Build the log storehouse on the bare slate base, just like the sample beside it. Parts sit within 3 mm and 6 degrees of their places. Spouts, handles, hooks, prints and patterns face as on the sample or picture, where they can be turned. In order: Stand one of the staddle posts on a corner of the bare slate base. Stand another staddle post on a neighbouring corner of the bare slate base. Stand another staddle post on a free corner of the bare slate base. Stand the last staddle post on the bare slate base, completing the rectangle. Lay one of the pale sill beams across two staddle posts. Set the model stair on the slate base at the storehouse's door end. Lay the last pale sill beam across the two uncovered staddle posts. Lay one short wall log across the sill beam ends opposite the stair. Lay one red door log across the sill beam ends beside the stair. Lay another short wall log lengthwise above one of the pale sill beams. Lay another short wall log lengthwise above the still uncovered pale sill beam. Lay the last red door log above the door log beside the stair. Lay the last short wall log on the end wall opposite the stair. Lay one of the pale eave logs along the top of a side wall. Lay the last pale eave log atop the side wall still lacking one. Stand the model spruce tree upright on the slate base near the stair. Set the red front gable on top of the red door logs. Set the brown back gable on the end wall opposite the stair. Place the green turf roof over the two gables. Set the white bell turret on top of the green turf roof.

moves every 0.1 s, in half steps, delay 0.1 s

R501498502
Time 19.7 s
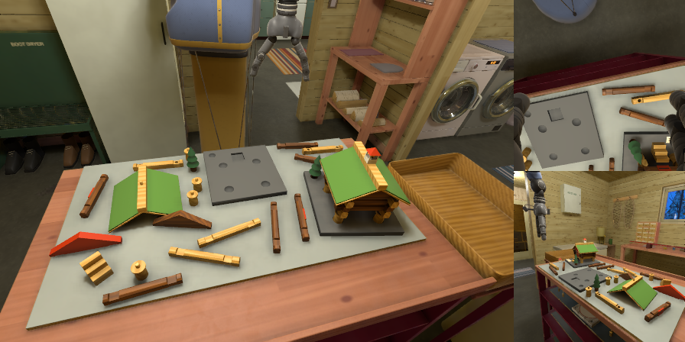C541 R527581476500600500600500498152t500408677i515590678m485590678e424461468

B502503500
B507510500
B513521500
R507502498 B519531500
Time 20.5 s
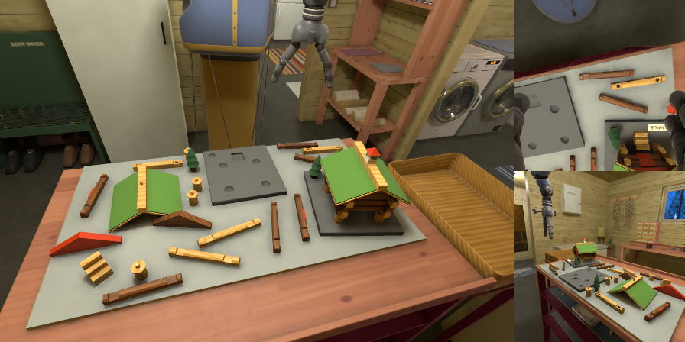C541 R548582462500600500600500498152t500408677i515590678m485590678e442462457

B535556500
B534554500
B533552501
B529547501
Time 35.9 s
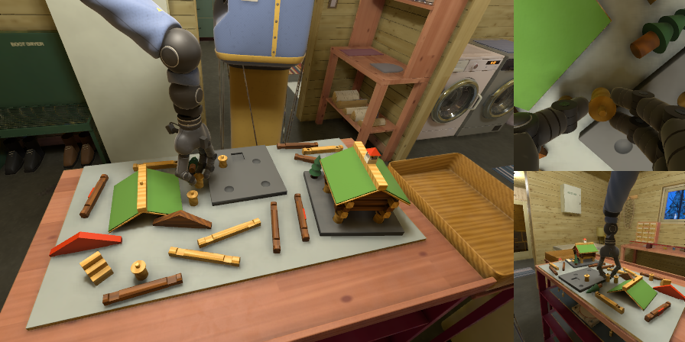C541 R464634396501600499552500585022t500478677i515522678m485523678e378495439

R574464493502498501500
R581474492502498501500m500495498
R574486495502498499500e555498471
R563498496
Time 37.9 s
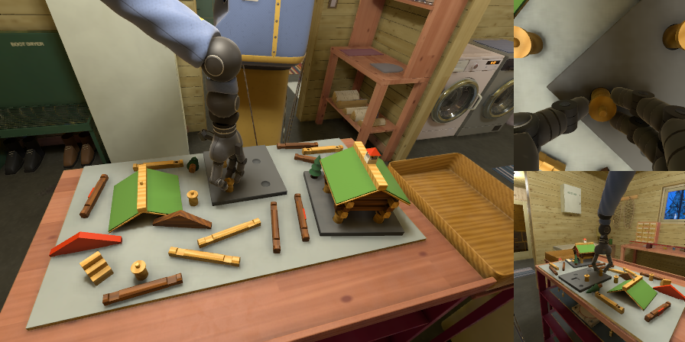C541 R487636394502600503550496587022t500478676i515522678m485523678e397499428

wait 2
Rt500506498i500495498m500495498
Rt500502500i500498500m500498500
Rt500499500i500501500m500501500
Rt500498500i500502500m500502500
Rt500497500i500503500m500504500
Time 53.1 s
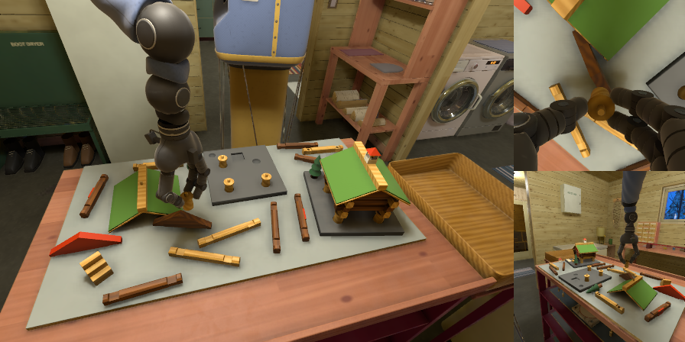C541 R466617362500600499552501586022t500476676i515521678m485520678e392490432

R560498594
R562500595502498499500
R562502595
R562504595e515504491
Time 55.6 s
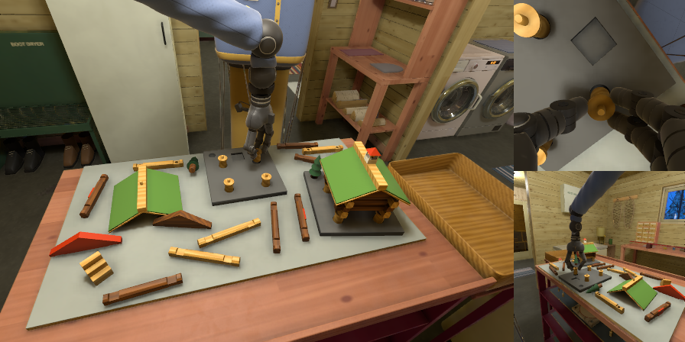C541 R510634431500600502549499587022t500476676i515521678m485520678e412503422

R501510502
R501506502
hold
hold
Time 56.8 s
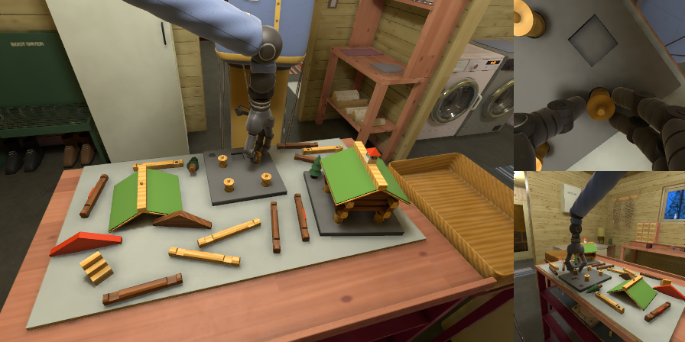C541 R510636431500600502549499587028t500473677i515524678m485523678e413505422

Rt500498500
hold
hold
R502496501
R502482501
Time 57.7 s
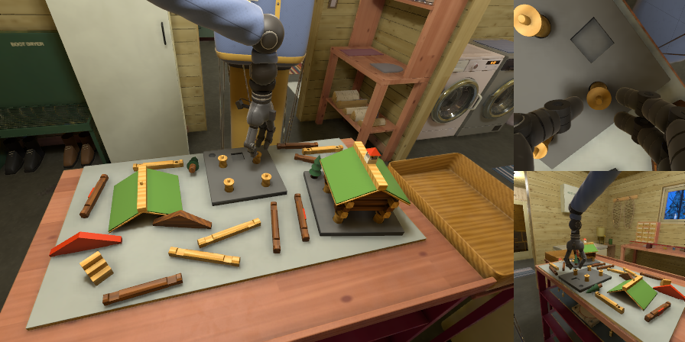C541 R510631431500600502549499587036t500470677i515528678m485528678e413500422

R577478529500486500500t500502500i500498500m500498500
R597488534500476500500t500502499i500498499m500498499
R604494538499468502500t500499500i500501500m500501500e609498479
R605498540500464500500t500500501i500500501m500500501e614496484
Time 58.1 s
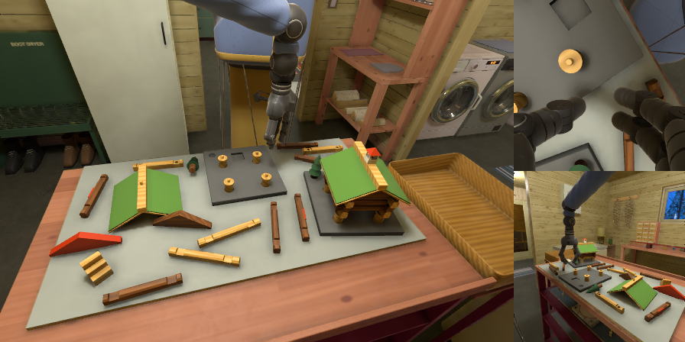C541 R527625437500600502538499593030t500473676i515525678m485525678e427498419

R605500540498464499500t500500501i500500501m500500501
R603502539499464498500
R603504539499464498500
R601506539501464498500
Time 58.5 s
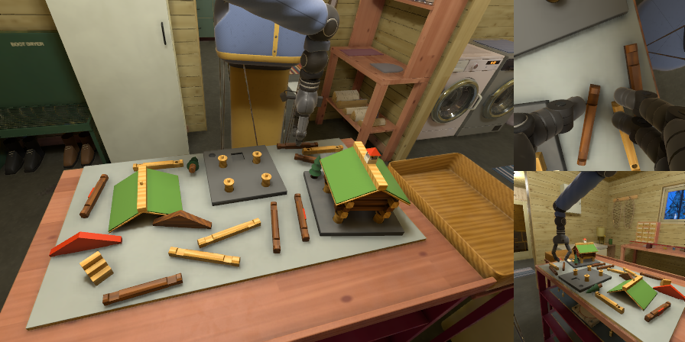C541 R549626446499600501512499599030t500473677i515525679m485526679e452497417

R603508539501466498500e606506507
R598510536499468498500
R592512535499470498500
R575516528498480499500
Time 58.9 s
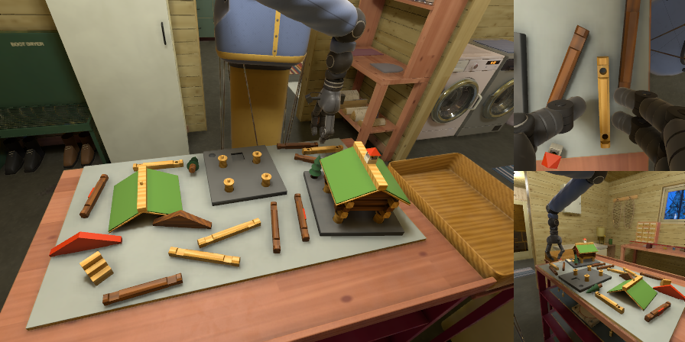C541 R570628454500600501487499599030t500473677i515525679m485526679e476499418

R558518522498488499500
R532522512
R511522507501498498500
R499512502
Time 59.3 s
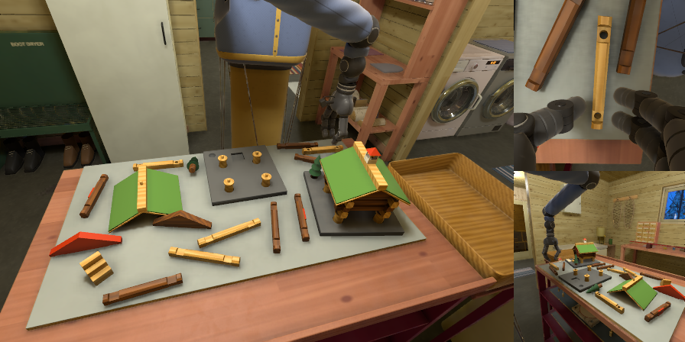C541 R581633457499600500479500598030t500473677i515525679m485526679e489502421

R498504501
R499498502
hold
R501500502
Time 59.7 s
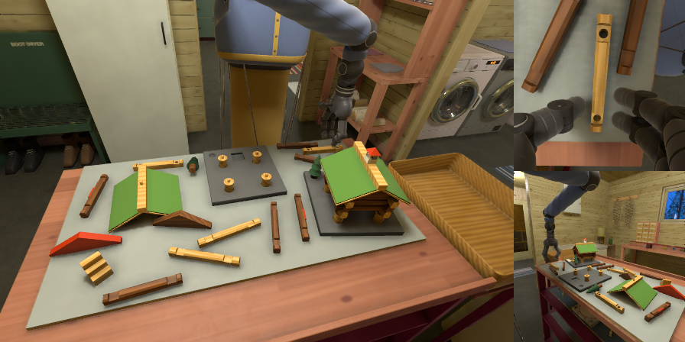C541 R580634458500600501479499598030t500473677i515525679m485526679e489504421

R499510502
R499522502
R499530502
R501534502t500505500i500495500m500495500
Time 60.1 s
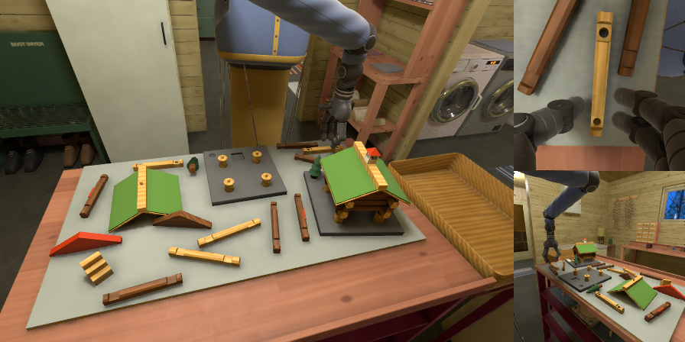C541 R580637457500600501479500598030t500473677i515525679m485526679e489506421

R501530502i500494500m500494500
R499524502t500505500i500494500m500494500e502514501
R499514502t500505500i500494500m500494500
R501506502t500505500i500494500m500494500
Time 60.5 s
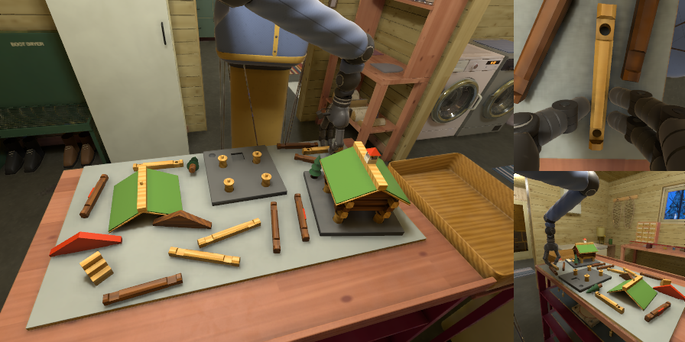C541 R580643457500600501479499598020t500478677i515520679m485520679e490510421

Rt500502500i500494500m500494500
R499500502t500503499i500497499m500497499
Rt500507497i500495497m500495497
Rt500511495i500493496m500493496
hold
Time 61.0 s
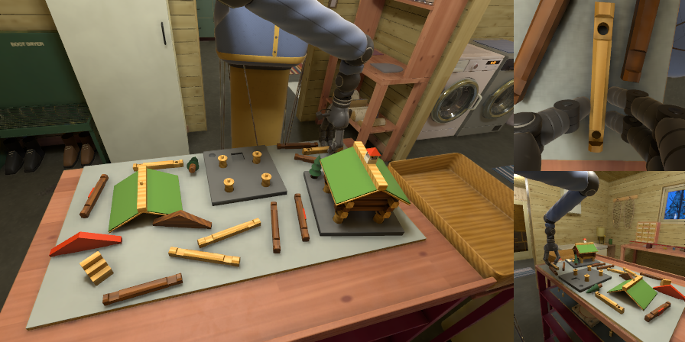C541 R580644458500600500479500598014t500480677i515517679m485517679e491511421

hold
hold
hold
R499498502
hold
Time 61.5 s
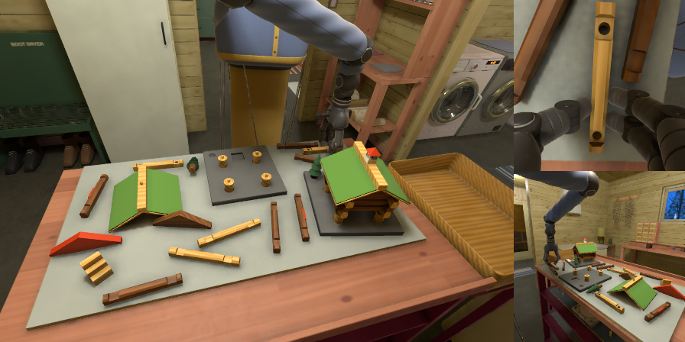C541 R580644458500600500479500598013t500481676i515517678m485517678e491511421

R499500502
hold
hold
R499482502
R498464501
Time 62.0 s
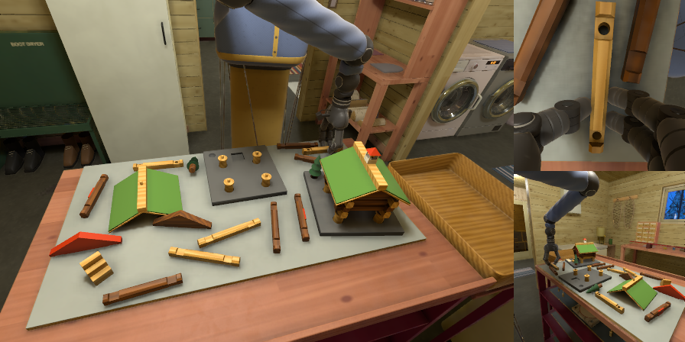C541 R580644458500600500479500598013t500481676i515517678m485517678e490511421

R489450495
R476446490500502500500
R453448475500508500500
R431454463500516500500
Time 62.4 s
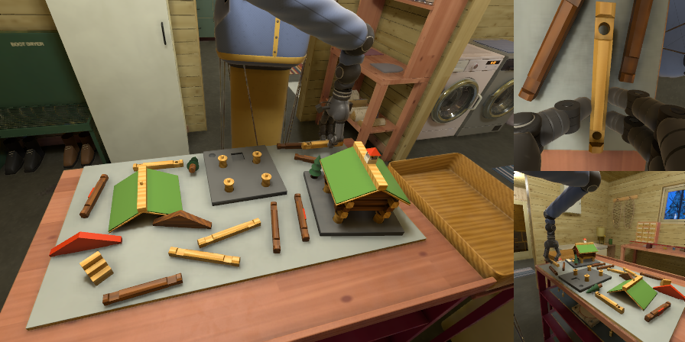C541 R579637457500600500479500598013t500481676i515517678m485517678e486505420

R422464459500526500500e410474489
R425474462500534500500e415480492
R429480463499538502500
R431482463501540502500
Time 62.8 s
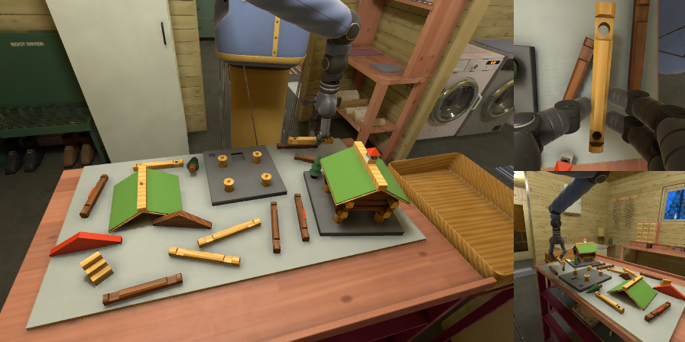C541 R565628449501600500493500600013t500481676i515517678m485517678e468499417

R431484463502540501500
R432486461500538500500
R432488461499538502500
R431488463499538502500
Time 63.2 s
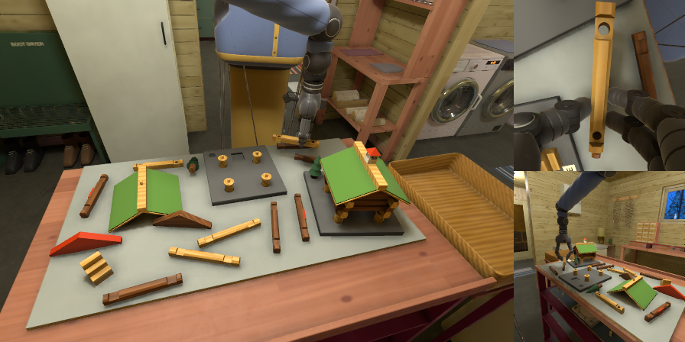C541 R547625439501600500526499597013t500481676i515517678m485517678e449498417

R433488464499538502500e419492508
R433490464500538500500
R433490462500538500500
R430492461499538502500
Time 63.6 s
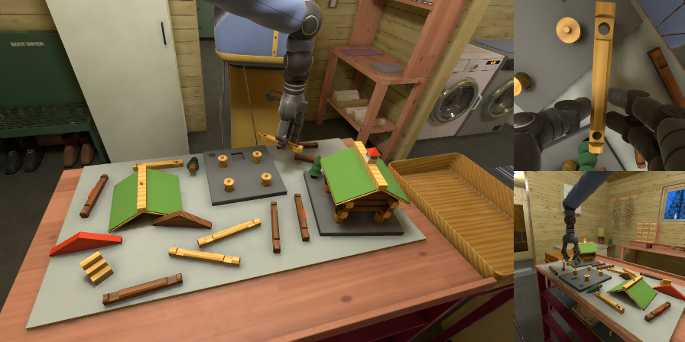C541 R532623431501600500552499585013t500481676i515517678m485517678e432497418

R430492461499538502500
R431494463499538502500e429500519
R429494463499540502500e428500521
R430494461499538502500e428502522
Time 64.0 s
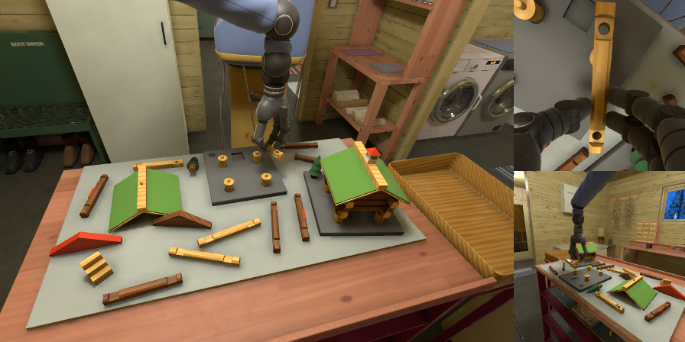C541 R517621422501600500574499567013t500481676i515517678m485517678e416497422

R430496461500538500500e425502526
R431498463500538500500
R427498462499538502500
R429502463499532502500
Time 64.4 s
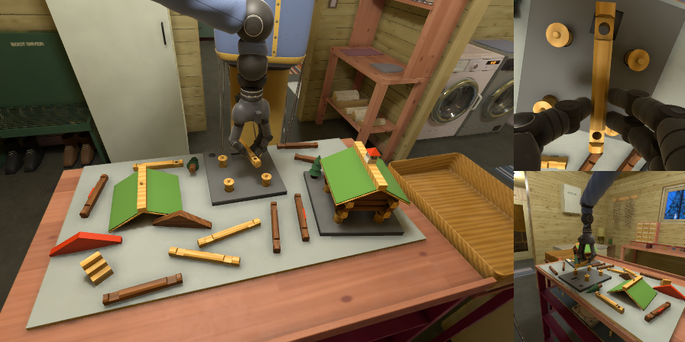C541 R501621413501600500590499543013t500481676i515517678m485517678e401497427

R437504465499522502500
R448508470500514500500
R469514484
R487518495498502501500e486510505
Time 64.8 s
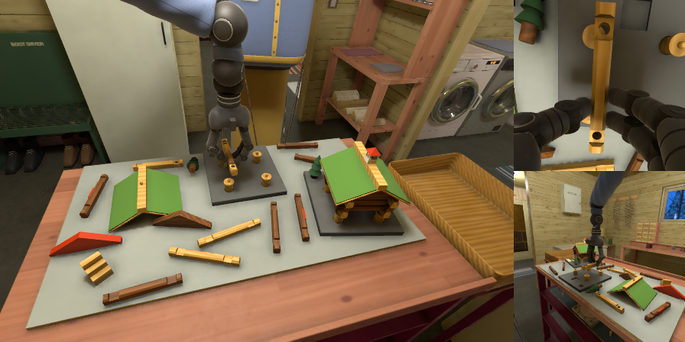C541 R487622405501600500596499527013t500481676i515517678m485517678e390499432

R500512500e498506499
Re498504499
R503498503500500500500
hold
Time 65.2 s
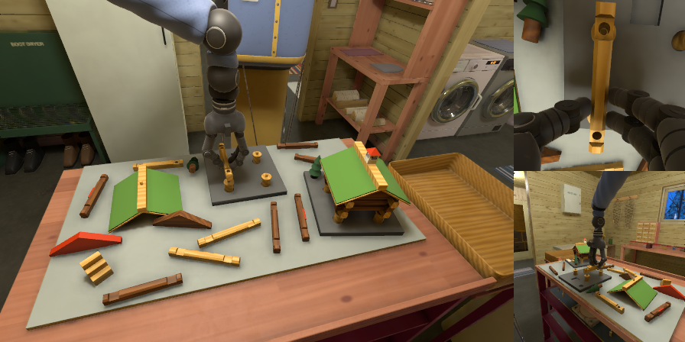C541 R486625404500600500597500526013t500481676i515517678m485517678e389500432

hold
R501504502
R502510501501500498500
R504516501
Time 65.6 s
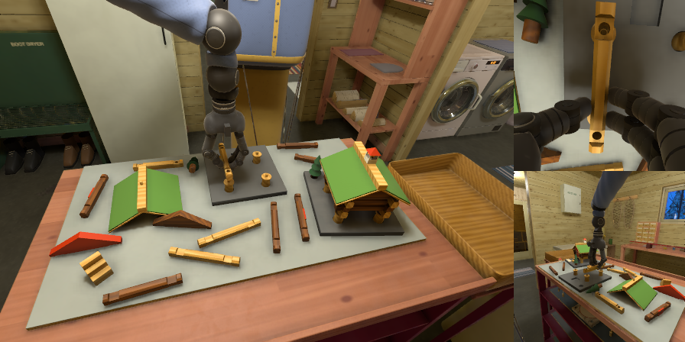C541 R485626404501600500597499526013t500481676i515517678m485517678e388501432

R504516501501502498500
R503514503
R501512502
R501510502
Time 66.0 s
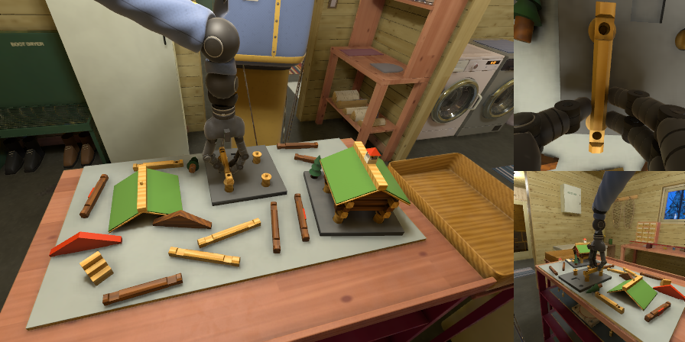C541 R486630404502600500597498525013t500481676i515517678m485517678e388504432

R501508502
hold
hold
Rt500507498i500494498m500494498
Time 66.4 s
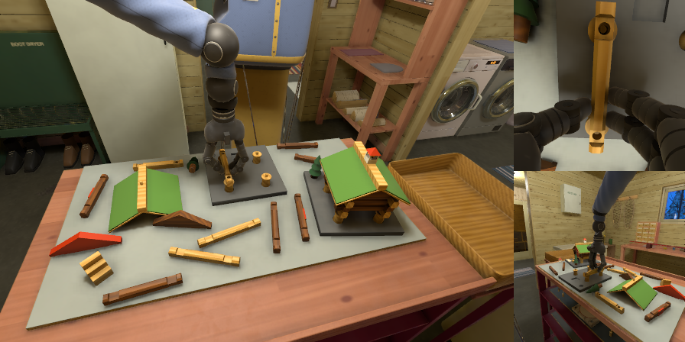C541 R486632404502600500597498525013t500481676i515517678m485517678e388505432

Rt500502499i500498499m500498499
Rt500499500i500501500m500501500
Rt500498500i500502500m500502500
Rt500497500i500503500m500503500
Rt500496500i500504500m500504500
Rt500497500i500504500m500504500
Ri500503500
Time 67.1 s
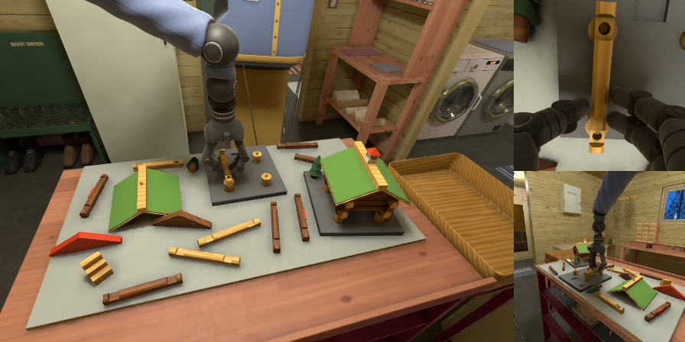C541 R486632404502600500597498525021t500477676i515520678m485520678e388505432

R503494503
R501480502m500501500e499486502
R502464501
R500450500t500499500
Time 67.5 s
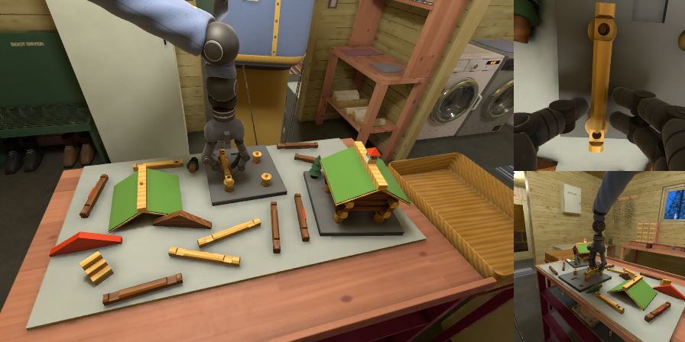C541 R486630404502600500597498525025t500476676i515523678m485523678e388504432

R493444494t500495500i500504500m500504500
R478456474502502501500t500493500i500507500m500507500
R461474453502506501500t500494500
R444486438500514500500i500504500e475494516
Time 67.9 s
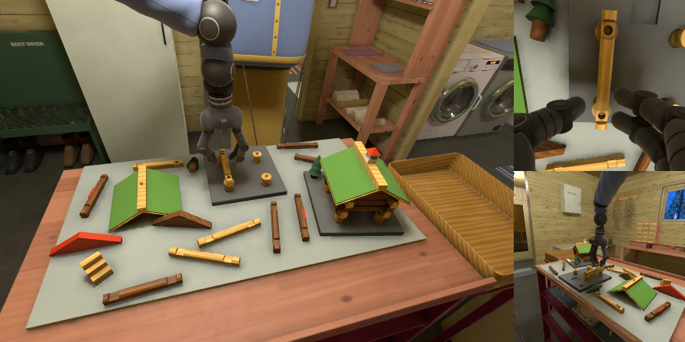C541 R484621402502600500597498525030t500473676i515525678m485525678e385498434

R434490427500522500500e473492518
R431492424499528502500
R431496424499532502500
R433498425498534501500
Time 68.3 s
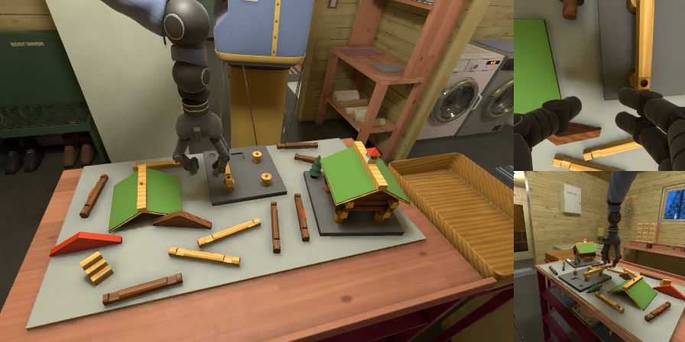C541 R470619386502600501599498510040t500468676i515530678m485530678e380497437

R431498424498534501500
R431500424499532502500
R431500422499532502500e505506495
R433502425498532501500e517480492
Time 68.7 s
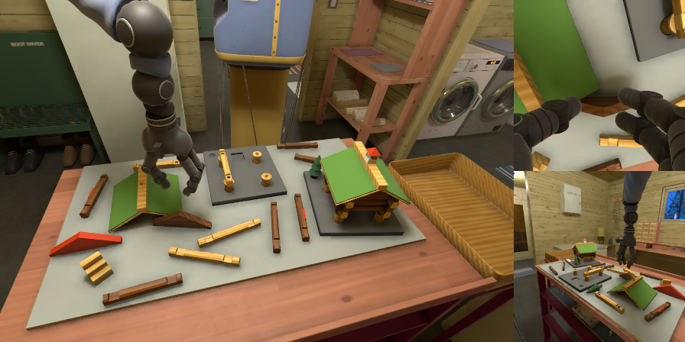C541 R455619369502600501599498485040t500468676i515530678m485530678e377499439

R431500422498532501500e519480491
R431502424498532501500
R431504424499534502500
R429508424499534504500
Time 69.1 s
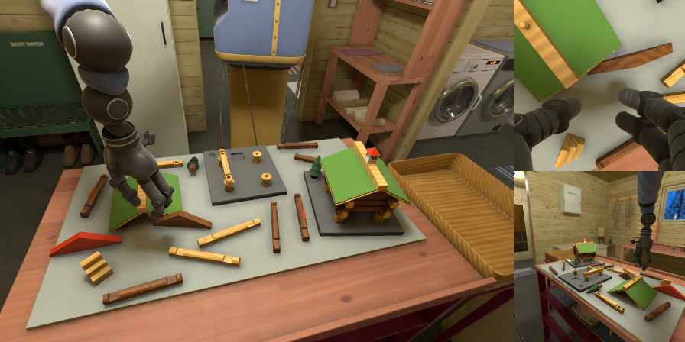C541 R440620352502600500593498462040t500468676i515530678m485530678e380497437

R431508422499532504500
R438508428498526501500
R444510436498522501500e544526474
R455514451498514501500
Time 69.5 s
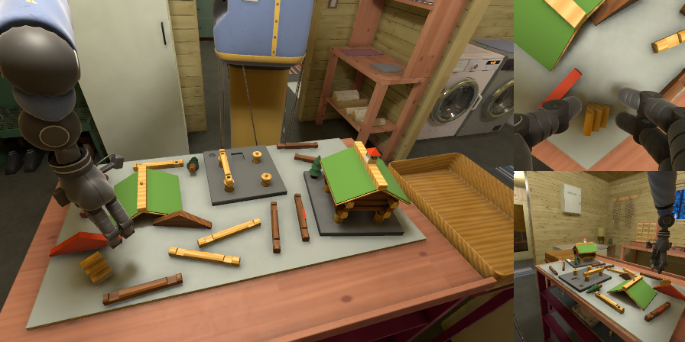C541 R425622335502600501582499442040t500468676i515530678m485530678e387502433

R466514462498508501500
R481518478
R495520495
R501512502499500502500
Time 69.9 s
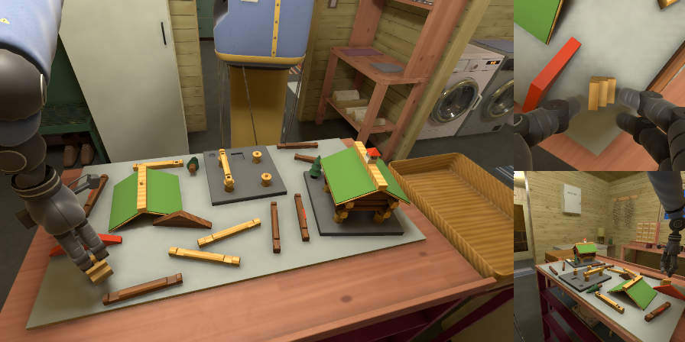C541 R417626326502600500577499436040t500468676i515530678m485530678e393506429

R503500503
hold
hold
hold
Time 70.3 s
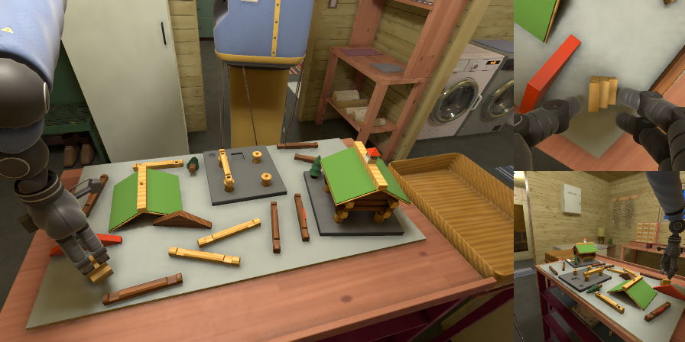C541 R417628326501600500577499436040t500468676i515530678m485530678e394507429

hold
hold
R503496503
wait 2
R503496503
hold
R503504503
R501518502498500501500
R501530502
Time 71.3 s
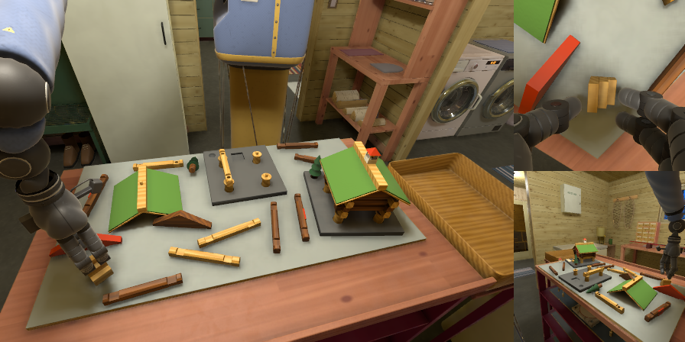C541 R417628326501600500577499436040t500468676i515530678m485530678e394508429

R501538504
R501538504500498500500t500504500i500495500m500495500
R501530502
R503518503t500504500i500495500m500495500
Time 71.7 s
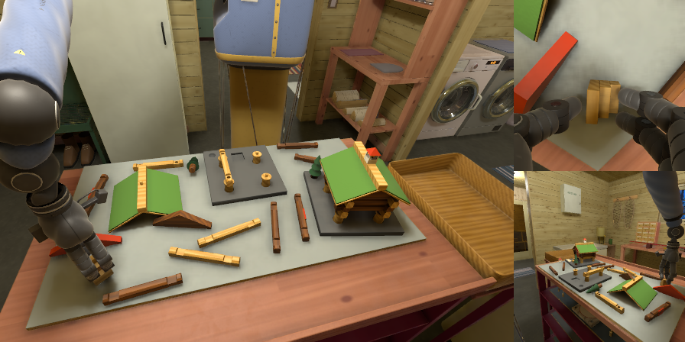C541 R417635326500600500577499436039t500468676i515530678m485530678e394513429

R503512505t500504500i500495500m500495500
Rt500504500i500495500m500495500
Rt500499500i500495500m500495500
Ri500495500m500495500
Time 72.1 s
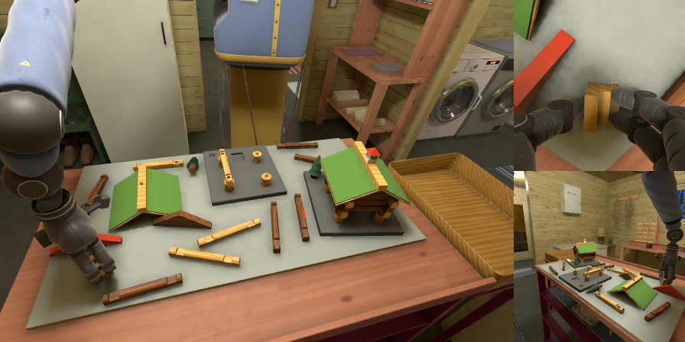C541 R417639326501600499578499437027t500473677i515523678m485523678e395515428

Rt500501500i500499500m500499500
Rt500505499i500498499m500498499
Rt500509497i500496498m500496498
Rt500511497i500493498m500493498
R501490502
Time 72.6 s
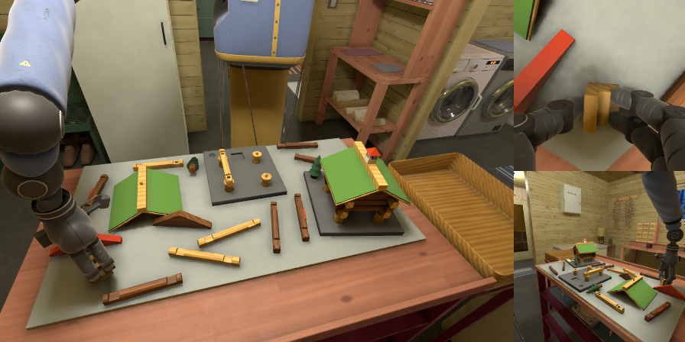C541 R417639326501600499578499437025t500473677i515521678m485520678e395515428

R501474502
R503454505
R506442510e498470499
R516440525500498500500e488464507
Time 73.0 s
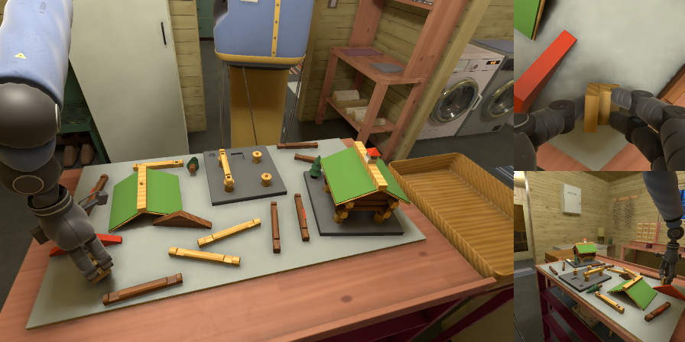C541 R417636326501600499578499437024t500475676i515521678m485521678e393512429

R530446545500494500500
R542456563500486500500
R550460571502476501500
R550466569502468501500
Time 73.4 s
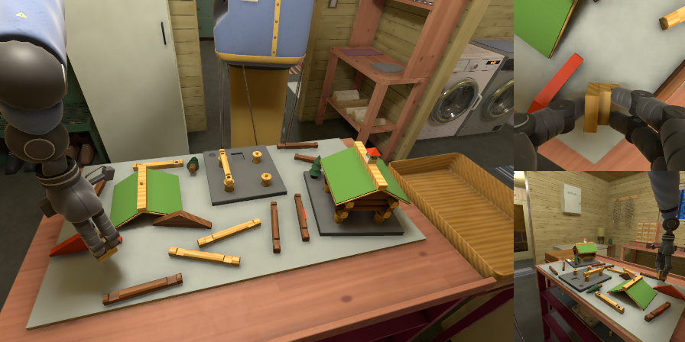C541 R422624334500600498581499441023t500475676i515521678m485521678e385503434

R546470562502464499500
R542476554502464499500e487478511
R538478553502462499500e492476508
R538480553502462501500e492480508
